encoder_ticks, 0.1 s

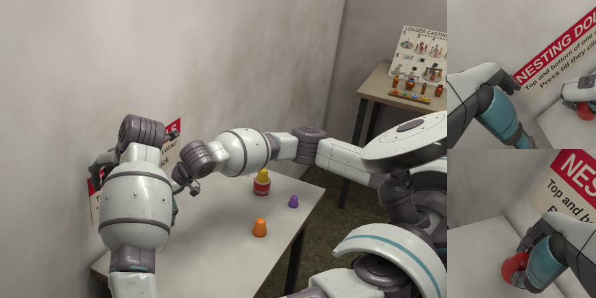R joints 117 14 -77 96 -122 73 -138, 751 218 88, 0 1 -100, 78 63 0, 38, tips 21 27 153, 30 85 155, 6 86 154. L joints 117 63 -50 110 71 -94 39, 735 354 283, 0 0 -100, -100 0 0, 119, tips 22 14 152, 30 -130 154, 6 -130 154. Torso joints 281. Camera -74 974 1018, 53 -68 -51, -77 -64 5
3383,2209,1174,3143,663,2883,482,38,21,27,153,30,85,155,6,86,154,3380,2769,1476,3300,2860,982,2494,119,22,14,152,30,-130,154,6,-130,154,281

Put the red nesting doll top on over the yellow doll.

3407,2245,1195,3178,693,2915,493,23,23,39,151,30,76,153,6,83,153,3381,2768,1476,3300,2859,981,2494,119,22,14,152,30,-130,154,6,-130,154,281
